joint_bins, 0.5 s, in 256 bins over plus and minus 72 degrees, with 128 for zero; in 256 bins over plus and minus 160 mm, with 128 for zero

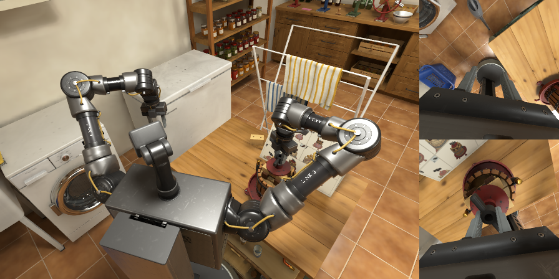R joints 144 44 -122 123 -77 35 28, 420 -320 1061, 0 0 -100, -72 -69 0, 29. L joints 146 31 -127 109 -71 42 -6, 470 270 1102, 0 0 -100, 24 -97 0, 52. Torso joints 649. Base. Camera -312 -279 1825, 69 25 -68, 29 -96 -6

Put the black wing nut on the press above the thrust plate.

127 128 130 128 126 128 152 0 128 128 128 128 128 128 128 121 128 128 128 128
